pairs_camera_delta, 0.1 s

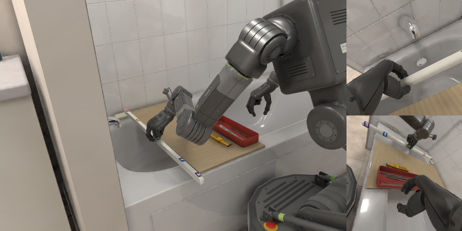R 388 -13 1300, 8 91 40, -100 7 5, 34, tips 15 22 124, 23 71 125, 6 71 125, -10 40 66, -21 40 59. L -80 95 1279, -9 82 56, 86 -22 46, 16, tips 15 -29 124, 24 -60 125, 7 -60 125, -10 -43 56, -22 -42 51. Base. Camera 660, -8 -91 -41

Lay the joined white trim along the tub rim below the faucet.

R: position x=+0 y=+0 z=+0 grip=+1 thumb thumb_x=-1 thumb_y=+0 thumb_z=+0 index index_x=+0 index_y=+0 index_z=+0 ring ring_x=+0 ring_y=+0 ring_z=+0 little little_x=+0 little_y=+0 little_z=-1 | L: position x=-50 y=+19 z=-32 rotation rx=-0.1 ry=-0.4 rz=-0.2 grip=-15 thumb thumb_x=+3 thumb_y=-26 thumb_z=-9 index index_x=-2 index_y=+12 index_z=-4 middle middle_x=-1 middle_y=+13 middle_z=-6 ring ring_x=+0 ring_y=+0 ring_z=+0 little little_x=+0 little_y=+0 little_z=+0
